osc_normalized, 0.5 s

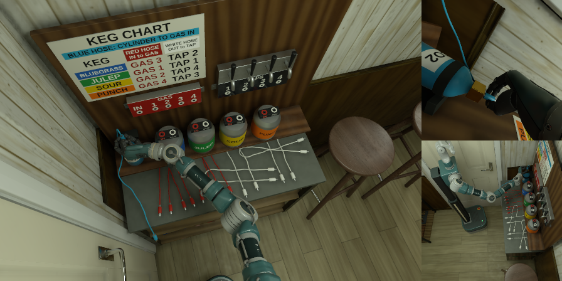R 797 -31 1051, 98 19 -12, -18 98 2, 10, tips 13 34 124, 23 59 125, 5 60 124, -10 43 56, -22 41 51. Base. Camera 215 -93 2057, 37 -21 -91, -49 -87 0

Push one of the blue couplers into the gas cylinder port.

[0.005, 0.003, 0.026, 0.011, 0.051, 0.008, 0.71, -0.021, -0.148, 0.052, 0.009, 0.080, 0.027, 0.001, 0.075, 0.031, 0.000, 0.000, 0.000, 0.000, 0.000, 0.000, 0.000, 0.000, 0.000]
